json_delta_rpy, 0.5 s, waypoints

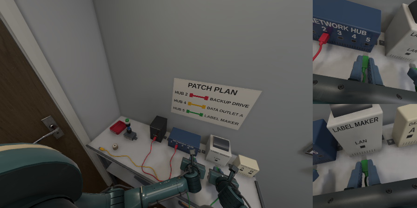R 495 -162 819, 80 -1 -60, -2 -100 -1, 14. L 499 -31 825, 81 -3 -59, -3 -100 1, 14. Base. Camera 111 35 1436, 77 33 -55, 39 -92 0

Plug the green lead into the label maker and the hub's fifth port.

{"right": {"position": {"x": 9.5, "y": -0.3, "z": -4.5}, "grip": 0.00}, "left": {"position": {"x": 10.1, "y": 0.6, "z": -4.9}, "rotation": {"roll": -0.1, "pitch": 0.2, "yaw": 0.1}, "grip": 0.00}}
